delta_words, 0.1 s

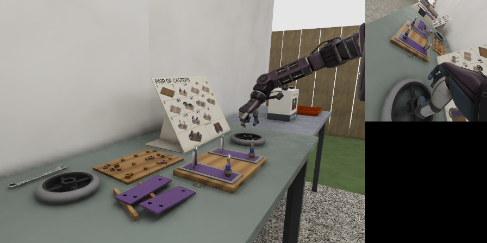R 275 235 1006, -1 100 1, -84 0 -55, 29, tips 13 11 91, 13 68 92, 6 37 63, -8 33 55, -18 33 50. Base. Camera 307, 0 21 98, 100 -1 0

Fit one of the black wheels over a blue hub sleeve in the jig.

R right 3 down 8 away 22 cw 2 open 1t500500500i500500500m500500500r500500500l500500500
